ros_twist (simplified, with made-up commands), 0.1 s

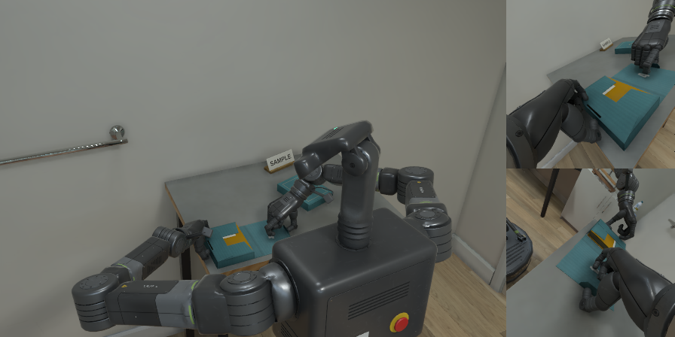R 503 -134 -1, -1 12 -99, -8 99 12, 28, tips 17 17 107, 17 76 107, 6 43 74, -10 40 66, -21 39 60. L 530 92 18, 1 -48 -88, -87 43 -25, 27, tips 16 -18 107, 16 -76 108, 6 -44 75, -10 -40 66, -21 -39 59. Base. Camera -581 545 1073, 74 -39 -55, -45 -89 3

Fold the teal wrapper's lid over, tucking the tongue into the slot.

right_twist: {linear: {x: 0.000, y: -0.004, z: 0.016}, angular: {x: 0.00, y: 0.00, z: 0.00}}
right_gripper: {position: 0.026}
right_thumb: {thumb_x: 0.000, thumb_y: 0.000, thumb_z: 0.000}
right_index: {index_x: 0.000, index_y: 0.000, index_z: 0.000}
right_middle: {middle_x: 0.000, middle_y: 0.000, middle_z: 0.000}
right_ring: {ring_x: 0.000, ring_y: 0.000, ring_z: 0.000}
right_little: {little_x: 0.000, little_y: 0.000, little_z: 0.000}
left_twist: {linear: {x: -0.002, y: -0.003, z: 0.001}, angular: {x: 0.00, y: 0.00, z: 0.00}}
left_gripper: {position: 0.027}
left_thumb: {thumb_x: 0.000, thumb_y: 0.000, thumb_z: 0.000}
left_index: {index_x: 0.000, index_y: 0.000, index_z: 0.000}
left_middle: {middle_x: 0.000, middle_y: 0.000, middle_z: 0.000}
left_ring: {ring_x: 0.000, ring_y: 0.000, ring_z: 0.000}
left_little: {little_x: 0.000, little_y: 0.000, little_z: 0.000}
cmd_vel: {linear: {x: 0.000, y: 0.000}, angular: {z: 0.00}}
